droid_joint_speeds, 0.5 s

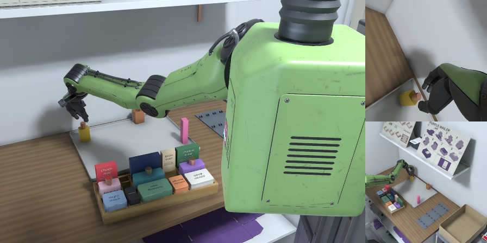R joints 42 38 45 -62 13, 567 -621 102, -22 -26 -94, 77 -63 0, 29, tips 15 25 124, 24 68 125, 6 69 125, -10 40 66. Torso joints 739. Base. Camera 185 410 662, 2 -88 -48, -100 -4 2

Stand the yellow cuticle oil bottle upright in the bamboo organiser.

[-0.01, 0.00, 0.03, -0.02, 0.01, 0.70, 0.000, 0.000, 0.000, 0.000, 0.000, 0.000, 0.000, 0.000, 0.000, 0.000, 0.000, 0.000, -0.052, 0.000, 0.000, 0.000]
